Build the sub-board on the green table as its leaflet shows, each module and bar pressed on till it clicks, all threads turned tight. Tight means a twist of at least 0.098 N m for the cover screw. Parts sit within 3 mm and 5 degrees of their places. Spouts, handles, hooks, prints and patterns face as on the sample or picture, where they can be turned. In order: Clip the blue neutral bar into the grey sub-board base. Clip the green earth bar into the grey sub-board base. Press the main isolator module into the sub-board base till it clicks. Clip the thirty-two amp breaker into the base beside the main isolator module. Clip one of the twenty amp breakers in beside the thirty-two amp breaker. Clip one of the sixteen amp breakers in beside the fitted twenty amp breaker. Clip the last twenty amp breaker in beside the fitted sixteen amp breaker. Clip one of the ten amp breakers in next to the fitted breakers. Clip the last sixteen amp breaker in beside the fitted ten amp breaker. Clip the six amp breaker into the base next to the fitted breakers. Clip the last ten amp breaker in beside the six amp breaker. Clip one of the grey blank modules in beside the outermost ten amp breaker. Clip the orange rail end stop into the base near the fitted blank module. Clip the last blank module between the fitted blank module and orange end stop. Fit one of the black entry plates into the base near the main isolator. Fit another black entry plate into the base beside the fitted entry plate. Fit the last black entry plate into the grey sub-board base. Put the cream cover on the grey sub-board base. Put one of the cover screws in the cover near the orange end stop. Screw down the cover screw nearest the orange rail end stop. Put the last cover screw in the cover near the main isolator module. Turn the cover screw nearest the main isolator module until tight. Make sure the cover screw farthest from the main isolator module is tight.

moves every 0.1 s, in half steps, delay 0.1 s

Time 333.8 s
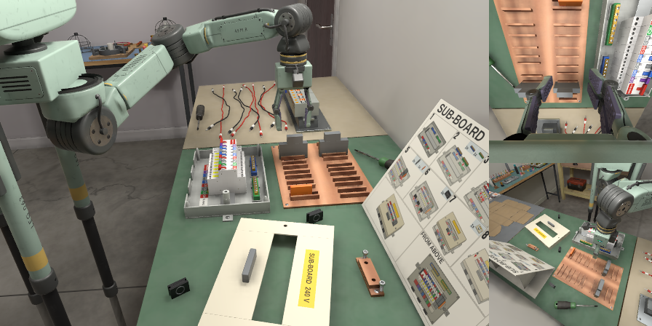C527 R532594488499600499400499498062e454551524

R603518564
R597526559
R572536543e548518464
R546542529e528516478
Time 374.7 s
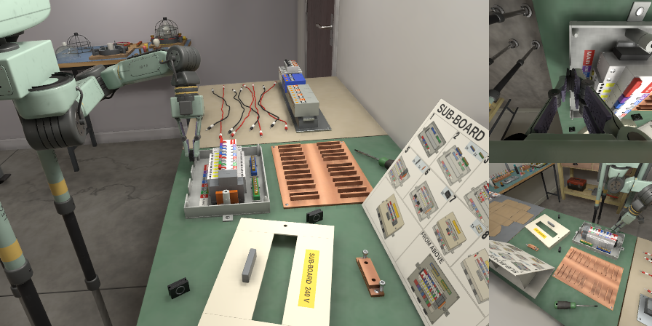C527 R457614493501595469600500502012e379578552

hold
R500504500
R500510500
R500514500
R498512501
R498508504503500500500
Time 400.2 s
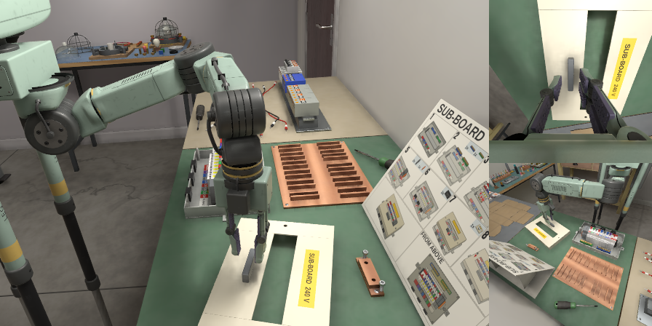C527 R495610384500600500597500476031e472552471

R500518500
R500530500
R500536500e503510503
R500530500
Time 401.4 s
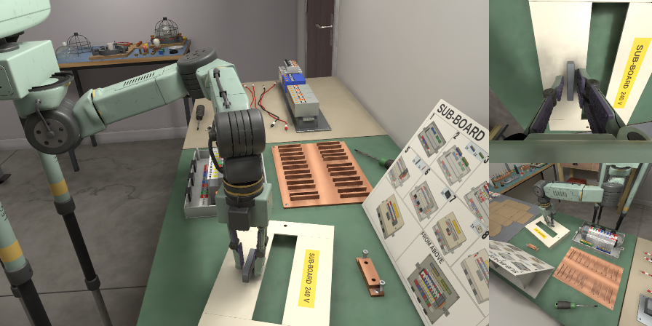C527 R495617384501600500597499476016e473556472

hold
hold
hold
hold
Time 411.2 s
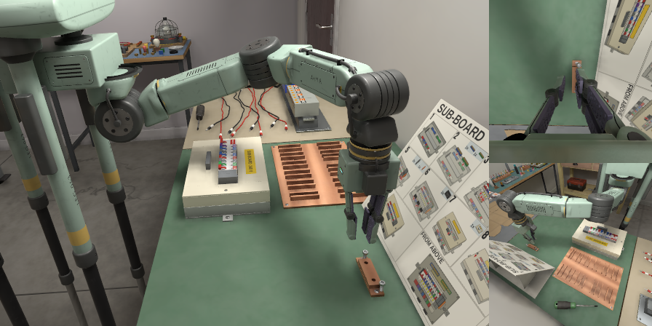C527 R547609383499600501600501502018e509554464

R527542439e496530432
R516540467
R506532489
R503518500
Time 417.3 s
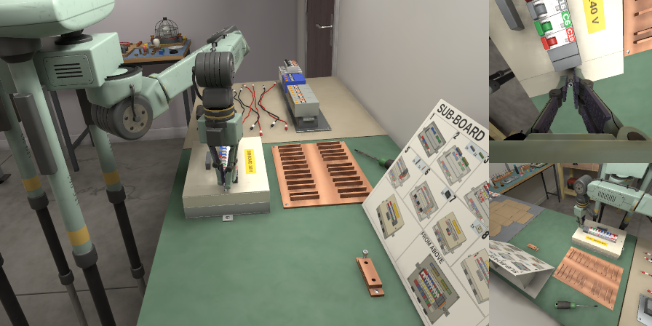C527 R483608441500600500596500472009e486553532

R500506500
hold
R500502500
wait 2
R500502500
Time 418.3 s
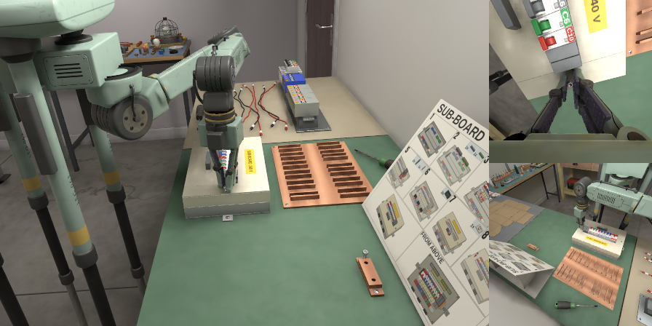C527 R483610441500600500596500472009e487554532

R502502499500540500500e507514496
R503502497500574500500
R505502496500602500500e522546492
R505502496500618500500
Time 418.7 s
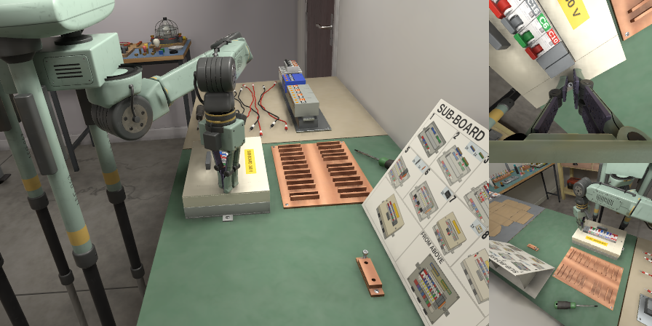C527 R484610441500600500572500430009e490560530

R503502495500620500500e513522491
R500502494500624500500e509510492
R500502494500622500500e503494495
R498502494498620501500e506510495
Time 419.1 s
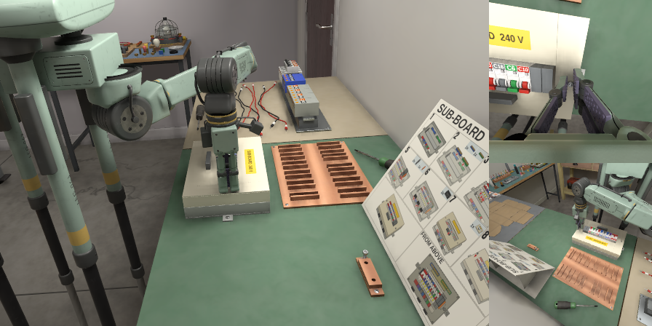C527 R484610439500600500494500400009e492564528

R496502495498622501500e502500496
R496502495498622501500e505508496
R495502497500622500500e502496496
R493502498500612500500e505506496
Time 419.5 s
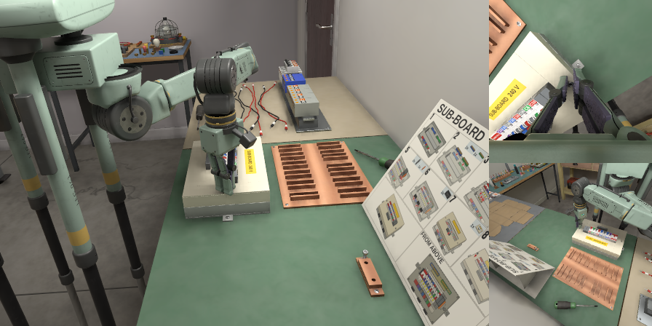C527 R484610438501600500419500441009e493564527

R494502500500596500500e508518493
R496502501501568502500
R497502503501544502500
R498502501500520500500
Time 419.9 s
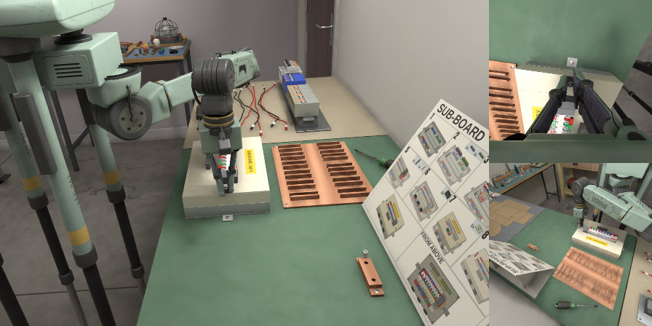C527 R483610438500600500401500490009e495568526

R500502503500508500500
hold
hold
R500502503501498502510
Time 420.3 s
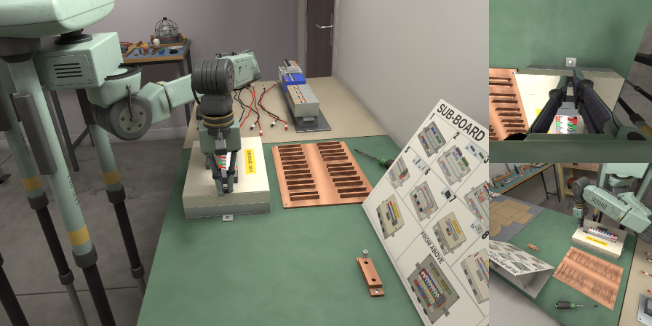C527 R483610438500600500400500494009e495568526

R500502503501498502507
hold
hold
R502498499500496500500
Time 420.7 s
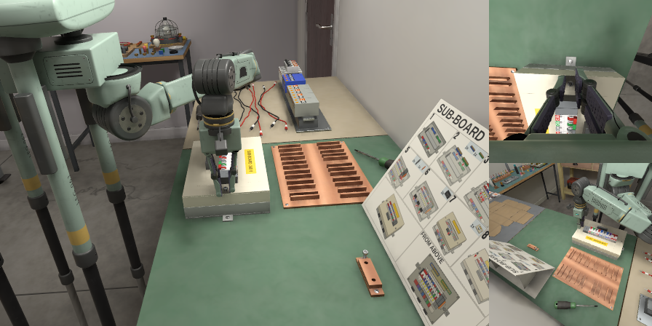C527 R483611438500600500400500493016e495569526

R502498499500482500500
R503498500500460500500e491474505
R503500503500428500500
R505498503502400499500e482454516
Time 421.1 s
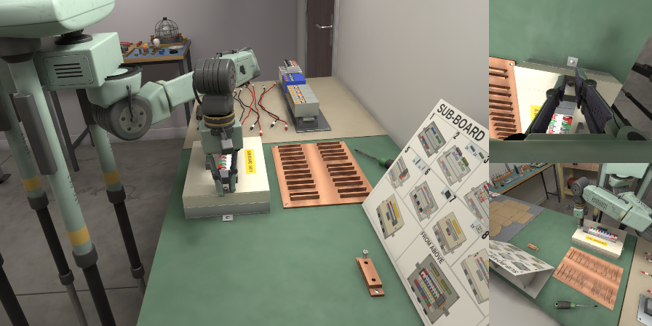C527 R483610438500600500406500465016e493564527

R504500505502386499500e478448514
R504500505500380500500e472442514
R502500506500380500500
R502498506500380500500e470444511
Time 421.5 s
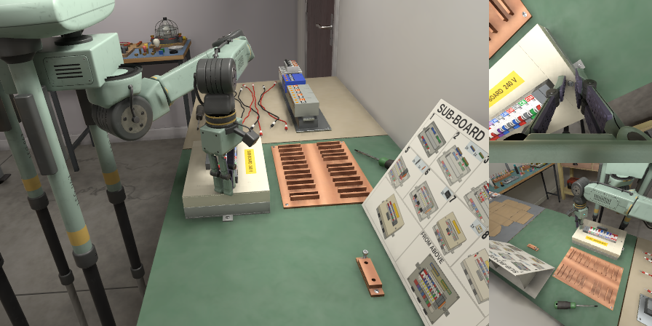C527 R484610439500600500464500407016e488553529

R502500506500380500500e475460508
R501498507500378500500e481476509
R498500507500380500500e492500509
R497500505502384499500e494494502
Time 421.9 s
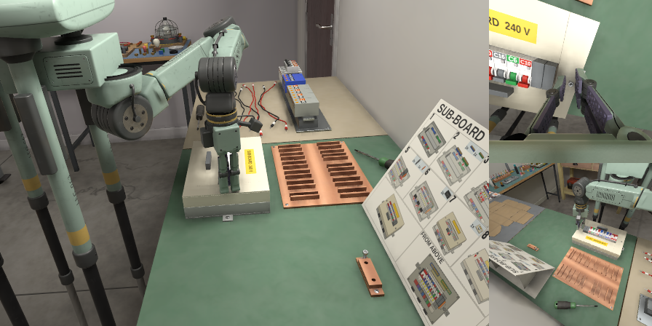C527 R484610441500600500548500412016e484548531

R495500504502392499500e500502503
R495500504500404500500e495500504
R497500503500430500500
R498500501500456500484
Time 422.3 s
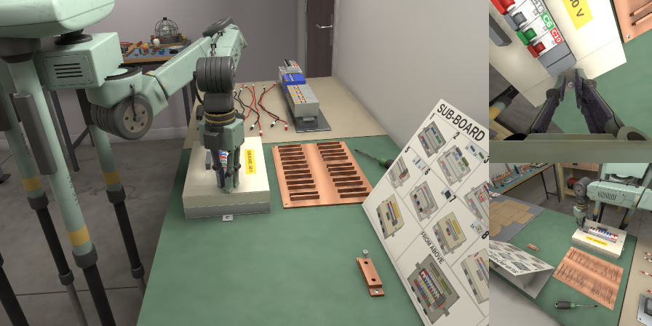C527 R483610441500600500592500461016e483547532

R499500498500480500500
hold
hold
hold
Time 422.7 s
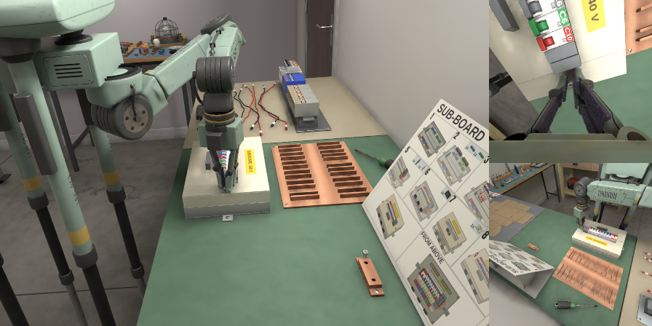C527 R483610441500600500595500469010e483545532

hold
hold
hold
R500500500500504500500
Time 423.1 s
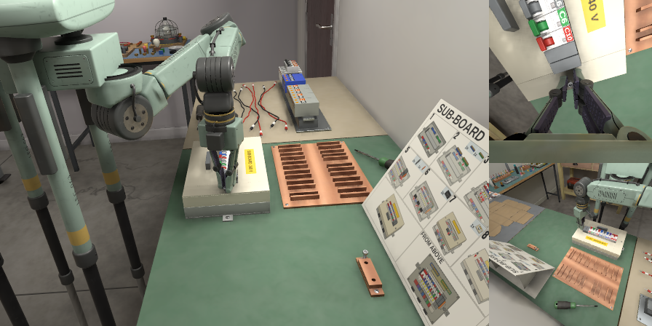C527 R483610441500600500595500469009e483545532

R500500500500518500500
R502500499500540500500
R503500497500572500500e519536497
R503500497500598500500
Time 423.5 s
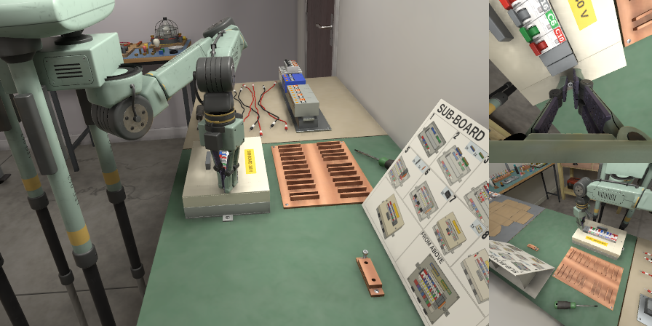C527 R484610441500600500583500444009e485550531

R503500495500616500500e529556493
R503500495498620501500
R500500494498622501500e525556489
R500500494500618500500e519538486
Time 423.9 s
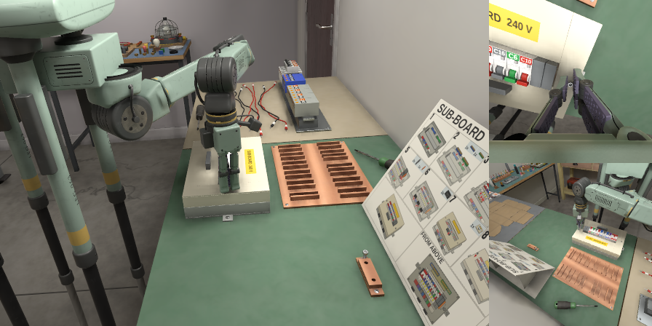C527 R484610440500600500513500401009e491562529

R498500494500622500500e511512491
R496500495500622500500e506506495
R495500497500622500500e502496496
R495500497501618502500e509512492
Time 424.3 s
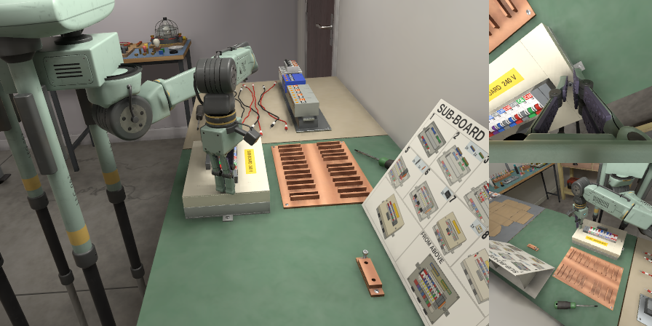C527 R484610438501600500432500427009e493564527

R494500500501608502500
R494500500501596502500e516542491
R496500501500566500500
R497500503500542500500
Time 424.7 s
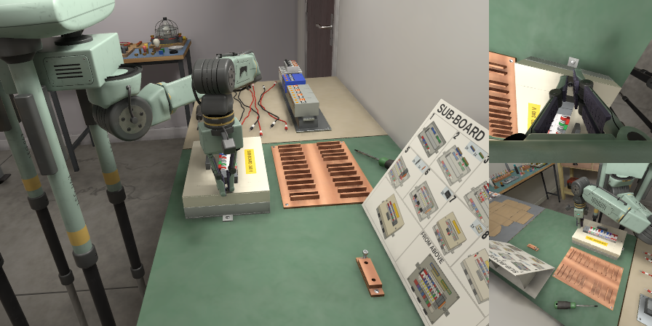C527 R483610438501600500401501484009e496570525

R500500503501520502500
R500500503501506502500
hold
hold
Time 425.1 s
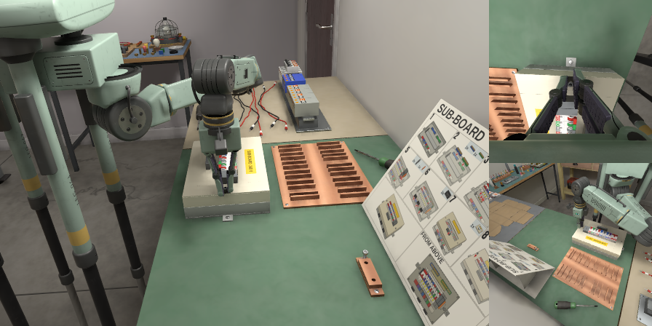C527 R483610438500600500400500493009e496572525

R500500503500500500510
R500500503500500500507
hold
hold
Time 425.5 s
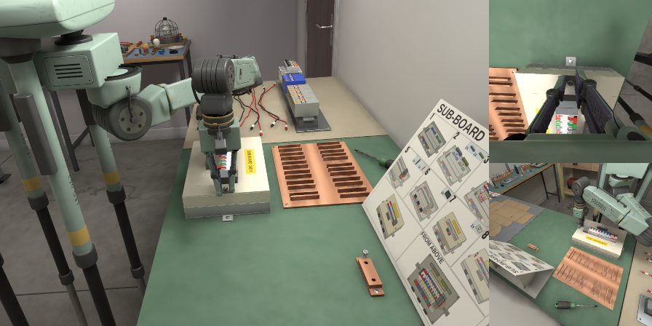C527 R483610438500600500400500494016e496572525

R500500500500488500500
R503500500500472500500e494480502
R503500500500444500500
R504500502500412500500e485460513
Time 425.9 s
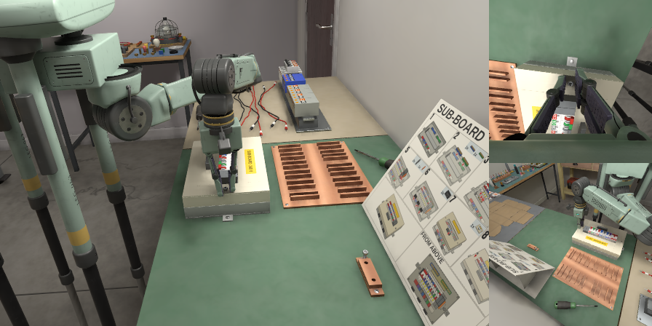C527 R483610438500600500404500473016e495569526

R505500503500390500500
R507498505500382500500e478448514
R504498505500380500500e475442514
R502500506500380500500
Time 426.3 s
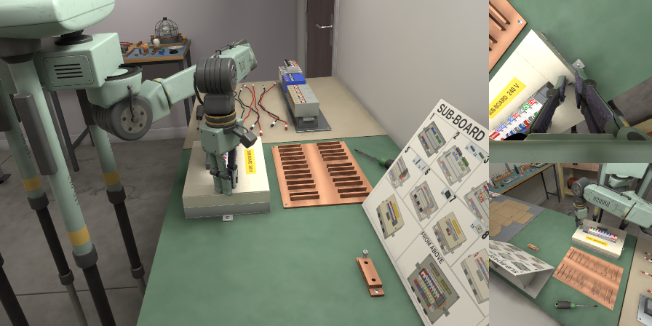C527 R484610439500600500454500411016e491558529

R501500507500380500500e471444512
R499500508500380500500
R498500507500380500500e475460508
R497500505500380500500e483476504
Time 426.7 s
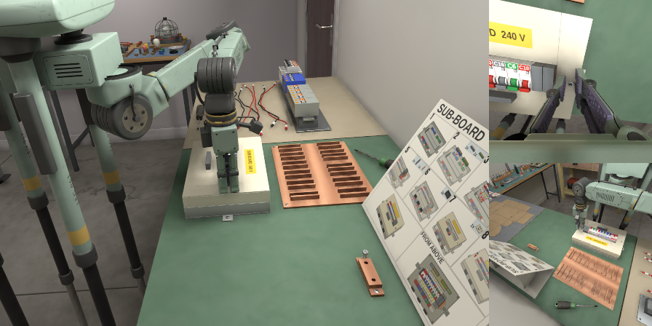C527 R484610440500600500538500408016e485548531

R497500505500388500500e493496504
R495498504500398500500e495500504
R497500503500420500500e497500503
R498500501500444500500e504510502
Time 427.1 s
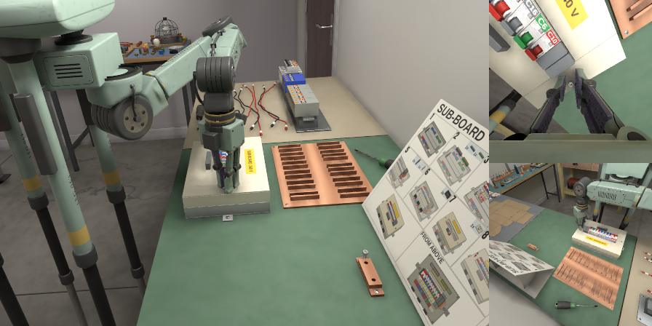C527 R483610441500600500590500456016e483547532

R498500501500468500484e508520501
hold
hold
hold
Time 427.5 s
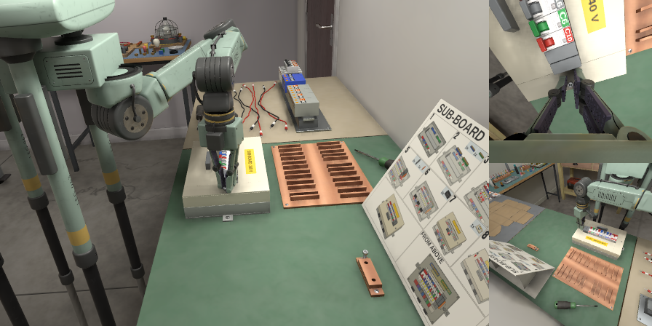C527 R483610441500600500595500469010e484549532

hold
hold
hold
hold
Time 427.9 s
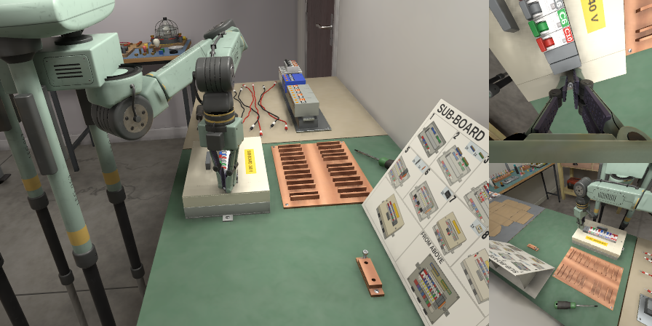C527 R483610441500600500595500469009e484549532

R499500498500510500500
R502500499500528500500
R503500497498556501500
R503500497498588501500e520546493
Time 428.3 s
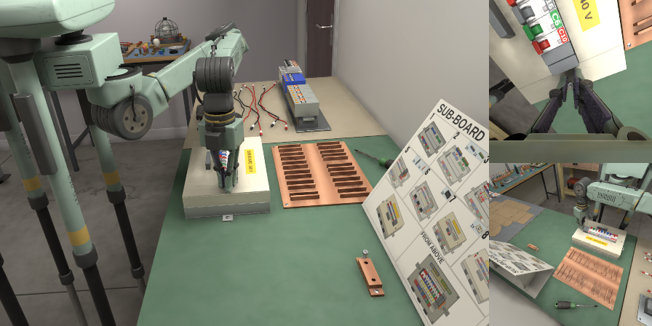C527 R484610441500600500587500450009e486553532

R503500495500608500500
R502500493500616500500e527550485
R500500494500618500500e521542487
R499500493498622501500e511518491
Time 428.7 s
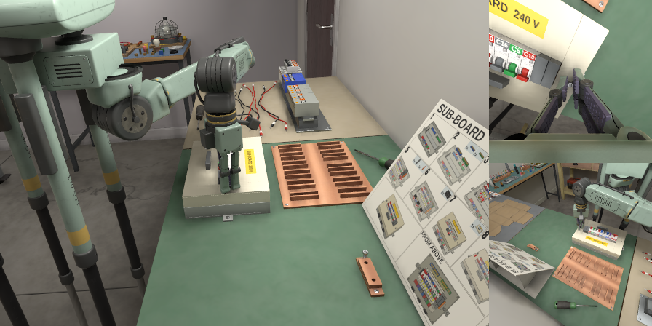C527 R485610440501600500524500403009e491563529

R498500494500622503500e509512492
R496500495501622502500e505496493
R495500497500622500500e505504493
R493500498500620500500e502498496
